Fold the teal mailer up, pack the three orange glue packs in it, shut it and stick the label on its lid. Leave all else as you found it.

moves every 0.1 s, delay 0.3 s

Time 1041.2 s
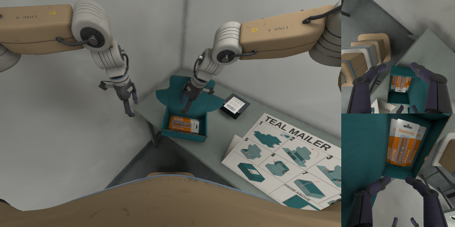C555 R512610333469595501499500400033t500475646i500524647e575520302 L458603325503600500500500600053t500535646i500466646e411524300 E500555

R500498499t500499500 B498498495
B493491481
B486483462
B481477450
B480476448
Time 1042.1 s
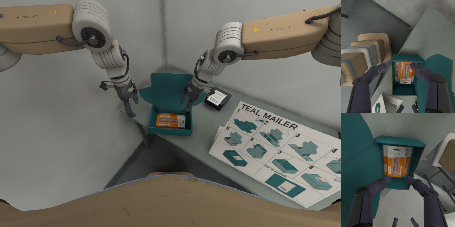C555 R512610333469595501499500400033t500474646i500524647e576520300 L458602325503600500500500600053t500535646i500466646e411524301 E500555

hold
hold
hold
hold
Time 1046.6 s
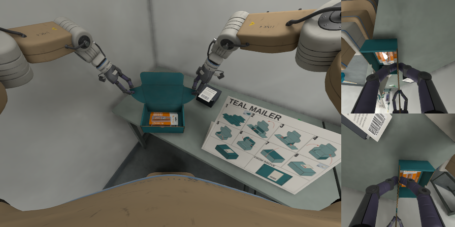C555 R528608356469595501499500400000t500494646i500508646e571524303 L448608357550587499501500600000t500507645i500493646e409533301 E500555

R502498497
R502498497 L501498496
L501499496
hold
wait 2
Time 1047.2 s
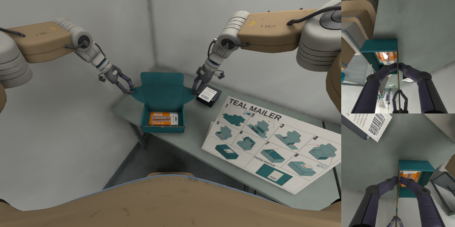C555 R528608356469595501499500400000t500494646i500508646e571524302 L449608357550587499501500600000t500507645i500493646e409533301 E500555

R501499495500507500500 L501499494500493500500
R501499492500514500500 L501499491500487500500
R500498490500517500500 L501498489500483500500
R499498491500517500500 L501498490500483500500
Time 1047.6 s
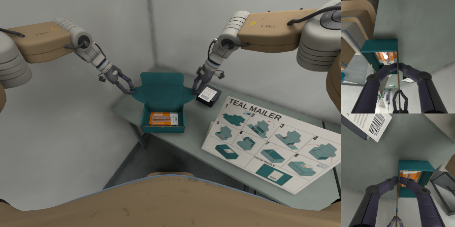C555 R528608355469595501495500400000t500495646i500508646e572524302 L449608357550587501498500600000t500507645i500493646e406533300 E500555

R499498492500517500500 L501498491500483500500
R499498492500517500500 L502498491500483500500
R499498492500517501500 L503498491500483500500
R498499491500517501500 L504498491501483500500
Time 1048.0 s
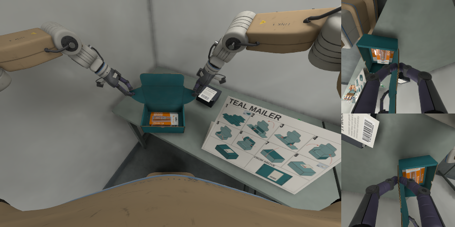C555 R528608353471595509471500404000t500494646i500508646e579523302 L449608354548587513474500597000t500507645i500493646e393537295 E500555

R497499489500517500500 L506499489501483500500
R494499486500517500500 L508499486500483499500
R491498485500517501500 L510499484500483499500
R490499485500517501500 L512498485500483499500t500485493i500519490
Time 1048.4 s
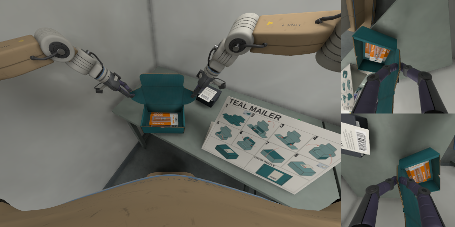C555 R527608350474595516449500414000t500494646i500508646e583523301 L449608351543587525451499587000t500508646i500494646e386539290 E500555

R489499487500518500500 L513498487500482500500
R488500488500518500500e487498502 L513499488500482500500
R487500489500517500500 L514500489500483500500
R486500490500517500500 L515500489499483500500
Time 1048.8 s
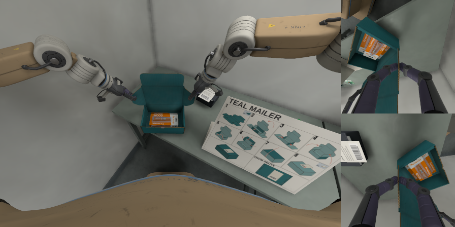C555 R524608345478595522429500430000t500494646i500507646e583524301 L453608346536587535431500572000t500508646i500494646e385541289 E500555

R485499492500517500500 L516500491499483500500
R485499493500517501500 L517500493500483500500
R485500494500518501500 L517500494500483500500
R486501494500516500500 L516501494500484500500e529491515
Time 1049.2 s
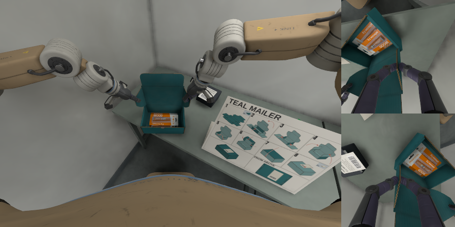C555 R519608342485595527414501449000t500494646i500508646e576523302 L457608343526587542415500553000t500508646i500494646e390541293 E500555

R490505489500510500500 L511506489500489501500
R496511483 L505511483500496501500
R499516479505500502500 L502516479502500500500
R500519479511499503500 L501520479506501498500
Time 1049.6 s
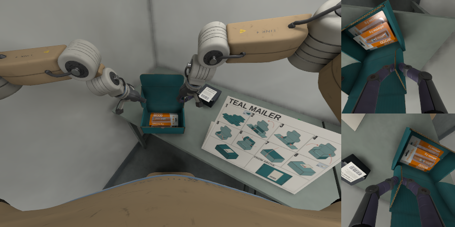C555 R514609340491595530405500469000t500494646i500508646e569525303 L462609340517586548406500533000t500508646i500493646e400539298 E500555

R500521481515496505500 L501522481508504497500
R500524482516493506500 L501524483508507497500
R500525484516491507500 L501525486509509496500
R500525486516491507500e516530501 L501525487509510496500i500521488
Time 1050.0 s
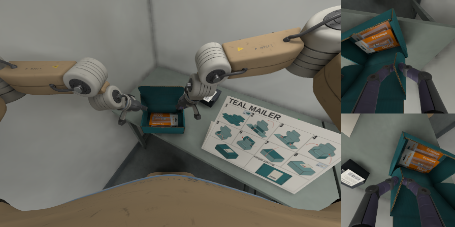C555 R514616333486590542405500469000t500494646i500508647e571530304 L463616333520582554406500534000t500507645i500493647e397546297 E500555

R499526488516490507500e521533497 L500525489508510496500
R500524490515491507500 L499524492508509496500
R503515493509495504500t500513494i500477487 L498515496506506498500
L499505498
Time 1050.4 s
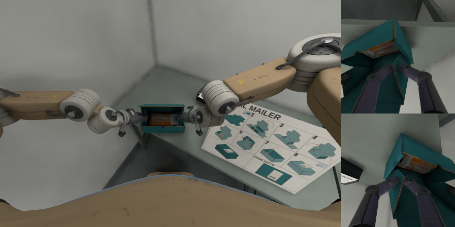C555 R514626328472576559409500457000t500494645i500509647e578542304 L463626328531574560410501545000t500507645i500492647e385560286 E500555

R501500498
hold
R499500498500499500500
hold
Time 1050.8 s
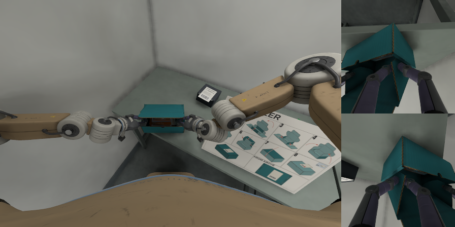C555 R514629327467569564411500454000t500495645i500509647e583547303 L462630328534570563412500548000t500506645i500492647e380565279 E500555

hold
Rt500510496i500481491 Lt500490496i500518491
Rt500503498i500493497 Lt500497499i500506498
Rt500499500i500501500 Lt500501500i500499500
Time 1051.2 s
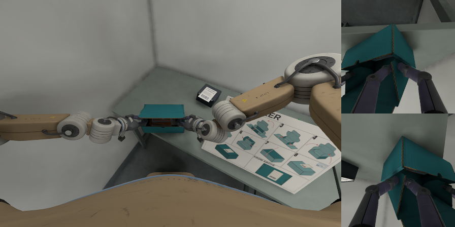C555 R514629327467569565411500455000t500494645i500509647e583547303 L462630328535569563412500548000t500506645i500492647e380565279 E500555

Rt500497500i500503500 L502500499500501500500t500503500i500497500
Rt500496500i500505500 Lt500505500i500495499
Rt500489500i500510499 Lt500511500i500490499
Rt500488500i500507499 Lt500511500i500492499
Rt500489500i500504499 Lt500510500i500496500
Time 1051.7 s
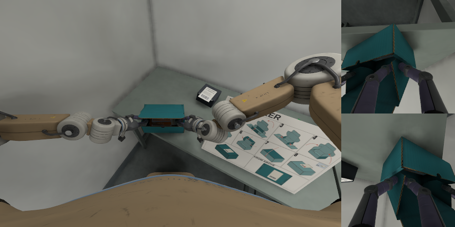C555 R514630327467569564411500454005t500491646i500512648e583547303 L462630328535569563413500549005t500510645i500489647e380566279 E500555

Rt500495500 Lt500504501
Rt500501500 Lt500499501
Rt500503500i500499500 Lt500496500
Rt500503500 Lt500497500
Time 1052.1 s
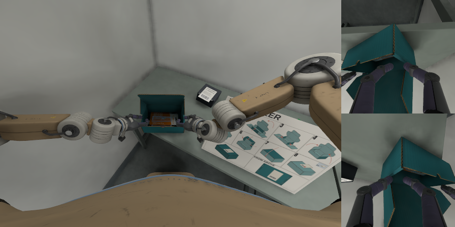C555 R514630327467570564411500454024t500478646i500519647e583547303 L462630327535570563413500549024t500522646i500482647e380566279 E500555

Rt500501500i500498500 L500498497t500501500i500497500
R501497495i500501500 L499493486497503500500
R501495491 L497487475494505499500t500505500i500495500
R500494488501499500500 L487484479490508499500t500504500i500496500
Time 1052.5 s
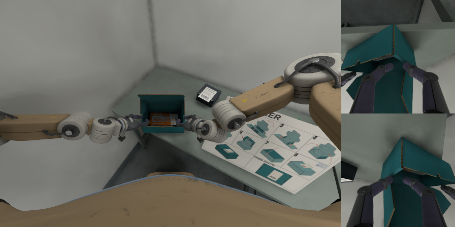C555 R514630327467570564411500454020t500481646i500518647e583547303 L462630327535569563413500549021t500519646i500482647e380565279 E500555

R500495488502497499500t500499500 L476485491487511499500t500505500i500495500
R499495488505492499500e505494500 L470489504485511499500t500504500i500495500
R500496489508489498500i500501500e504489501 L471492513486510499500t500501500i500498500
R501495489510487498500e501491501 L477495521486510499500t500505500i500495500e496487499
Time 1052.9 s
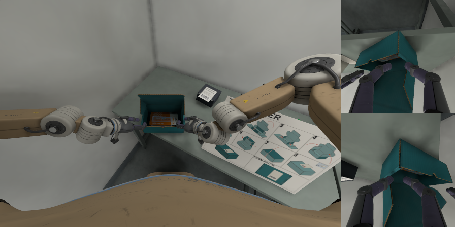C555 R514628323466569564412501452022t500481646i500519647e583548303 L457625320542576550419508558031t500524646i500477647e373556276 E500555

R501494490509487498500e508508497 L485498526487510499500e509485516
R502492493510487498500t500499500i500501500e523530490 L490501530487510498500t500507500i500493500
R503492493511486498500e529539485 L492502534488510499500
R504492494513486498500i500501500e524533485 L494502530490508499500
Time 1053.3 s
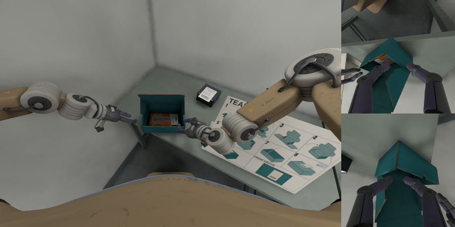C555 R514627319457563565422510439023t500480646i500520647e585546303 L448624327550582528428521566041t500529646i500472647e372549276 E500555

R503491493513485498500e523523485 L496500518
R502490492513485498500t500499500i500501500e523513487 L498498505498501500500
R501489491513484498500e523507487
R501490492513484498500t500499500i500501500e521501489
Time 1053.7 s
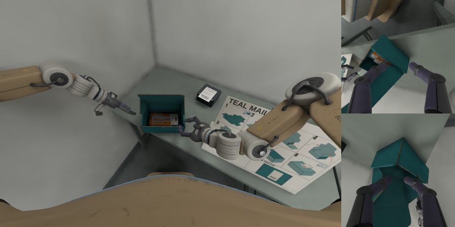C555 R514624316447555564436523427025t500479646i500520647e595559296 L445625338554584511436532570050t500533646i500467647e380546285 E500555

R502491493512485498500e521495491
R502491493512485497500t500499500i500501500e520492492
R502490493511485497500i500501500e518490492
R502489494511484497500t500499500i500501500e518488491
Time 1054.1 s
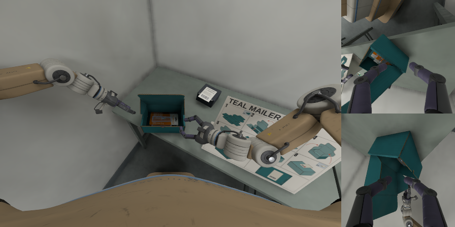C555 R514620314435546560454539420027t500478646i500521647e604560292 L445625339553584510436532570050t500534646i500467647e381546286 E500555

R502490494511485497500i500501500e517489491
R502490494511485497500t500499500i500501500e517490490
R502490493511486497500i500501500e515490491
R502489494511486496500t500499500i500501500e514490490
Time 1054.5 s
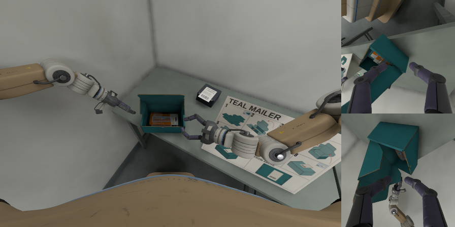C555 R515616311425541552473554420029t500477646i500522647e611557288 L445625339553584510436532570050t500534646i500467647e381546286 E500555

R501489494512486495500e514490490
R501490495510488496500e511491492
R501494496506493498500
hold
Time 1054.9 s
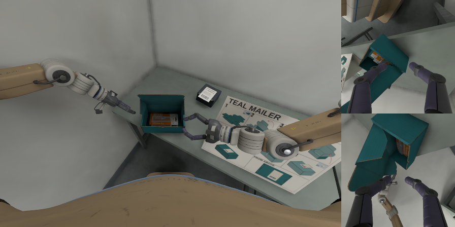C555 R515612309418538543492567426031t500476646i500523647e618553284 L445625339553584510436532570050t500534646i500467647e381546286 E500555

hold
hold
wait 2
R499499500 L500499500
hold
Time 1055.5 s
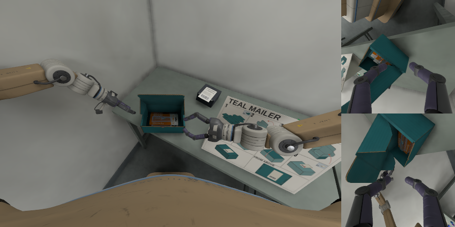C555 R515611308416537540498571429031t500476646i500523647e619552282 L445625339553584510436532570050t500534646i500467647e381546286 E500555

hold
hold
R487484502501500499500e497499503 L503498512499499499500t500502500i500498500
R473469506502500499500e492498508 L505497526497499497500t500504500i500496500
R466461509503500499500e487497513 L507498534493497494500
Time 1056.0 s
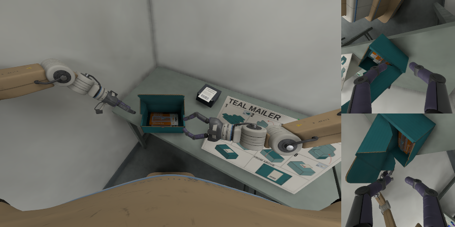C555 R515611309416537540498571429031t500476646i500523647e619552283 L445625339553584510436532570050t500534646i500467647e381546286 E500555

R466462509503501498500e480489520 L507499533490495492500t500504500i500496500
R467461509503501498500e473477525 L510500531488494490500
R468462509503501499500e468469526 L513499528488493490500t500504500i500496500e571514524
R467467514503501499500 L520498522489493489500e568526514
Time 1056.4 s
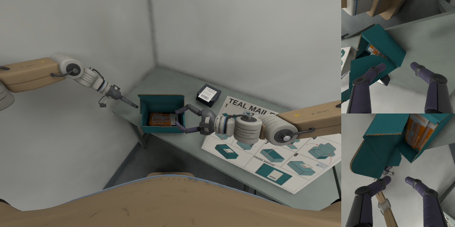C555 R503597312417537541499573432031t500476646i500523647e614550288 L447624351560580504436544564057t500537646i500463647e395547295 E500555

R468474520503501499500 L527498512489494488500t500504500i500496500e550536502
R472489526502500499500 L531501501489493488500e526532496
R479504529501500499500i500498500 L532503494490491488500t500503500i500496500
R489515524t500501500i500499500 L531502494491489488500e501514496
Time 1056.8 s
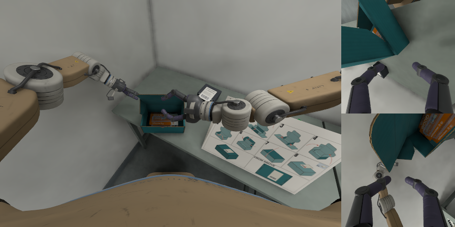C555 R489585318418537544499576435031t500476646i500523647e600538297 L455624361571570497440563549065t500541646i500460647e419556301 E500555

R497519516 L532502494492490488500e503513495
R501513507 L532501494495494492500e508510497
L532500493e514507499
L520499492499500499500e511504500
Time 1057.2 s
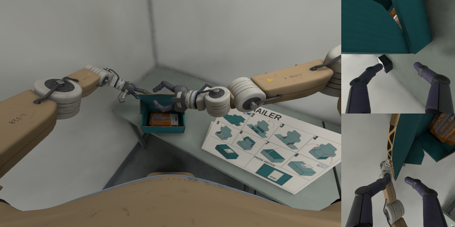C555 R484589329418537544500576435029t500477646i500522647e594540300 L469626360582557497447578532071t500544646i500456647e422562300 E500555

L507498491499502499500e505503498
L501498489498503499500e501503498
R500499499 L499497489498502499500e500502499
L499498491499501499500
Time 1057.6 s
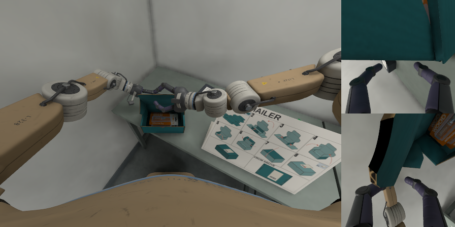C555 R484591329418537544500576436029t500477646i500522647e593541300 L478627358584554496450581529071t500544646i500456647e425564299 E500555

hold
hold
Rt500504500i500495500
hold
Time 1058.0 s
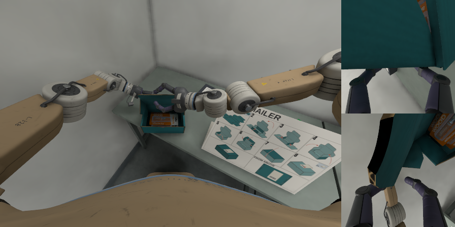C555 R484591329418537544500576436029t500477646i500522647e593541300 L477627356585553494451582529071t500544646i500456647e425564299 E500555

Rt500504500i500494500
Rt500504500i500494500
Rt500504500i500494500
Rt500504500i500494500
Rt500499500i500494500
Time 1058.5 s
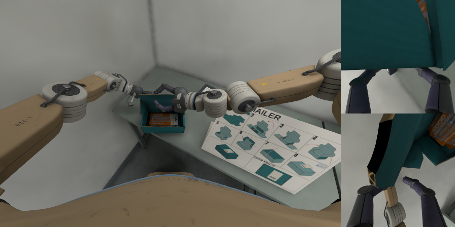C555 R484591329418537544500576436018t500482646i500516647e593541300 L477627356585553494451582529071t500544646i500456647e425564299 E500555

Ri500494500
Ri500494500
Rt500501500i500497499
Rt500508498i500490495
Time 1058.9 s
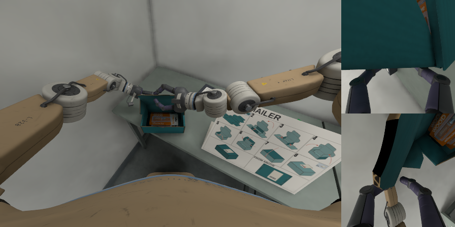C555 R484591329418537544500576436011t500482646i500510647e593541300 L477627356585553494451582529071t500544646i500456647e425564299 E500555

Rt500505500i500497500
Rt500501500i500499500
Rt500510496i500486493
Rt500520490i500472481
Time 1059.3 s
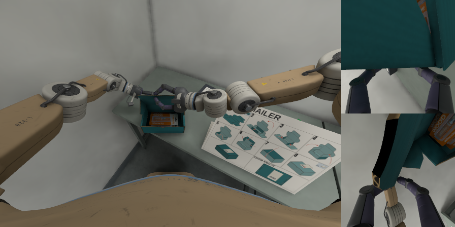C555 R484591329418537544500576436002t500485646i500504646e593541300 L477627356585553494451582529071t500544646i500456647e425564299 E500555

Rt500525486i500467475
hold
R500498499501500500500t500524487i500467476
hold
hold
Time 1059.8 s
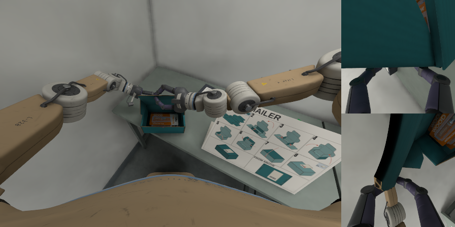C555 R484591329418537544500576435000t500488645i500501644e593541300 L477627356585553494451582529071t500544646i500456647e425564299 E500555

hold
hold
R500504494504500500500 L500497495499500500500
R500509489507500500500 L500497494498500500500t500499500i500501500
R500511486509500500500 L501497494498499500500t500499500
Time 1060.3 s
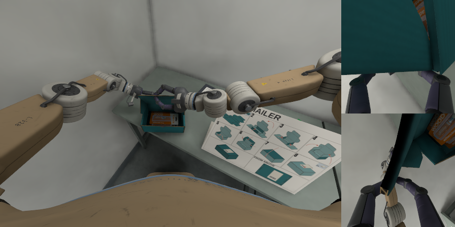C555 R484591329418537544500577436000t500488645i500501644e593541300 L477627356585553494451582529071t500544646i500456647e425564299 E500555

R500511486510500500500 L501497494498499499500
R500512486510500500500 L500497495497499499500
R500513487510500500500 L500498494t500499500
R500517489511500500500
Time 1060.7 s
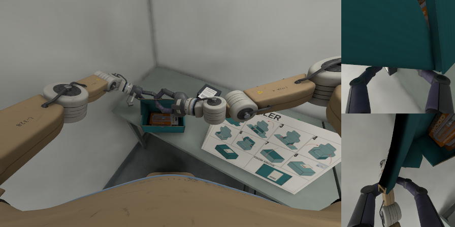C555 R484594326418533548500582443000t500488645i500501644e593550299 L478627356585552493451583527071t500544646i500457647e425564299 E500555

R500521490512500500500 L500498495499500500500
R500524492512501500500 L500498495
R500526495513501500500
R500526502514502499500e494537483 Lt500497500
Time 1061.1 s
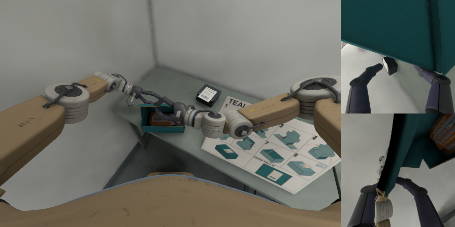C555 R483600321418525551500590456000t500487645i500500644e592563296 L477627356585552493451584525072t500545646i500457647e426566299 E500555

R500525509514502499500e494531485 Lt500495500
R500522514511502499500
R500516513508501499500 Lt500494500
R500509508
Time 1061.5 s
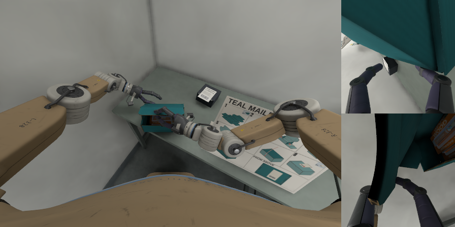C555 R483608318418515555499596473000t500486645i500499643e590578290 L477626356585552493451583526074t500547646i500457647e426565300 E500555

Lt500495499
Ri500467474 Lt500495499
hold
R500502502t500519491i500473481 Lt500494500
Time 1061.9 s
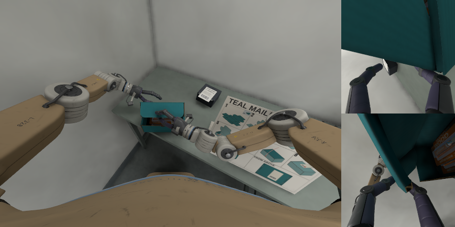C555 R484612322418509557500599484000t500487645i500501645e589580288 L477626356585552492451584526072t500545646i500457647e426565299 E500555

R500505502497500500500t500507498i500490495
R500508502496500500500t500499500i500501500 L500499494499500500500t500496500i500501499
R501509501495499499500t500497500i500503500 L500499494500500500500
R501508501494499499500t500500499i500499499 L501498494500500500500
R501508501494499500500t500500499i500500499 L501498494500501500500i500499500
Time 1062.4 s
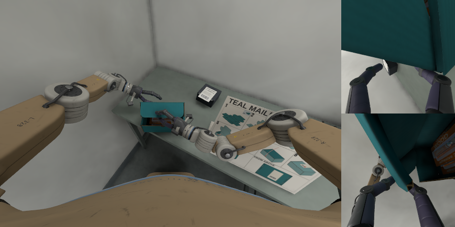C555 R484613322418510556500598482000t500486645i500502646e589581288 L477626356585552492451584526071t500545646i500457647e426565299 E500555

R501508500495499500500t500496500i500508499 L501498494500501500500
R501508499494500499500t500495500i500514499 L501498494501502500500
R501508499492500499500t500494500i500516499 L501498494503503501500
R500507499492500500500t500494500i500511500 L501499493504504501500
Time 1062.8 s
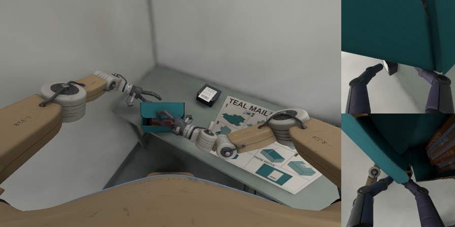C555 R484617322417513554500597476010t500480645i500506647e589580288 L477627355585552492452583527070t500544646i500458646e425564299 E500555

R500506499492500500500t500494500i500507501 L501499493504504501500t500497501
R500506498492500499500t500496500 L501499493504504501500
R500506498491500499500t500503501i500503501 L501499493505504501500i500502500
R500507498489500499500t500504500 L501500493507504502500t500498500i500501500
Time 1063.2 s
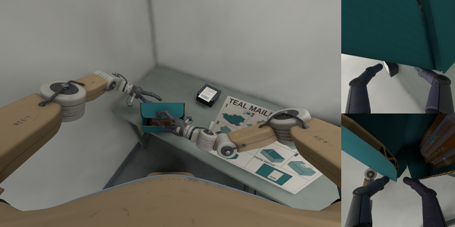C555 R484620321417518553500595467035t500470646i500521646e590579289 L477627355584553491452581533070t500543646i500457646e424563300 E500555

R501508497486500500500i500503500 L501500492509504503500
R501508496485500500500 L501500491510504504500i500501500
R501508495484500499500t500506500i500502500 L501501491510504505500
R501508494482500499500t500506500e500487508 L501502492512504505500t500495500i500508500
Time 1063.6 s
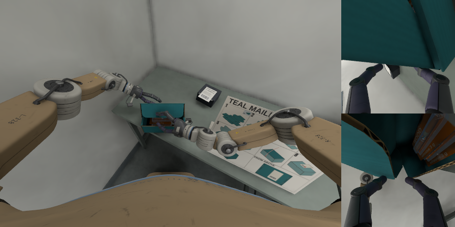C555 R484623320417525550501590455040t500467646i500524647e591578289 L477628354582556491452576543068t500542646i500458646e418560300 E500555

R501510494481501499500t500505500e499487508 L501503492513504506500t500488498i500517498
R501510494484501499500 L501504492514503507500t500480497i500528495
R501509494488500499500 L501504492514503507500t500480496i500529493
R501507494493500500500t500498501 L500506492514503507500t500486497i500519496
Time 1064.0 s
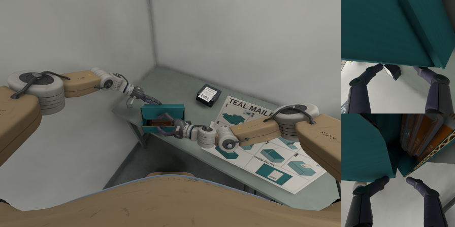C555 R484627318417536542501577436035t500474646i500526647e591574291 L478628352578562497450565558066t500542646i500459646e410555300 E500555

R501506494t500496501 L501507492515503507500t500489498i500511499
R502502493t500495501 L500508492515502506500t500496500i500501502
R503498491t500494501 L499510493514502505500t500505502i500492504
R504496490t500494501 L499512495514503505500t500517502i500480504
